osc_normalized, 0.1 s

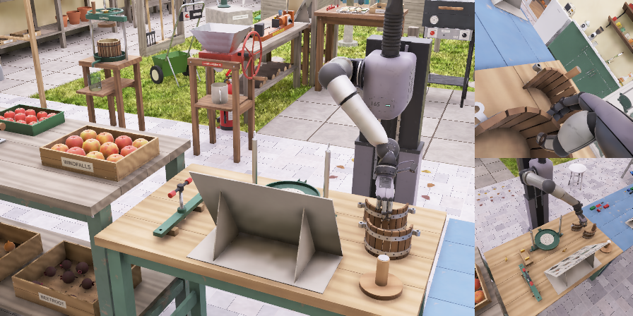R 514 119 79, 0 0 -100, 98 18 0, 26, tips 13 20 104, 20 58 105, 6 59 105, -9 34 55. Base. Camera 2063 375 938, -82 -40 -40, -43 90 -2

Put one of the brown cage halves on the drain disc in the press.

[0.000, 0.000, 0.000, 0.000, 0.000, 0.000, 0.48, 0.000, 0.023, 0.000, 0.000, -0.025, 0.000, 0.000, -0.025, 0.000, 0.000, 0.000, 0.000, 0.000, 0.000, 0.000]
